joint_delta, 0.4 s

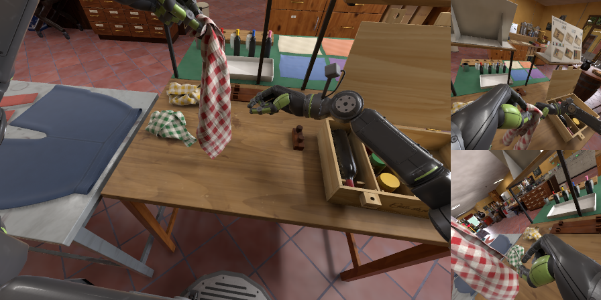R joints 59 36 -56 88 109 -39 32, 543 -2 187, -30 89 -35, 95 31 -2, 0, tips 16 37 122, 17 57 123, 6 43 73, -10 40 64, -21 39 58. L joints 86 49 -45 99 99 -73 59, 489 119 403, -14 -75 -64, -98 18 0, 0, tips 16 -45 124, 16 -59 125, 6 -45 63, -10 -43 56, -22 -42 51. Torso joints 365. Base. Head 8 50. Camera 99 11 529, 63 9 -77, 14 -99 0

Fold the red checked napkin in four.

R519425472443503502470510t499492502i498508502m500500502r500500502l500500501 L498501500502500501500501t504467482i506531484m500500500r500500500l500500500 T501 B500500500 E500500
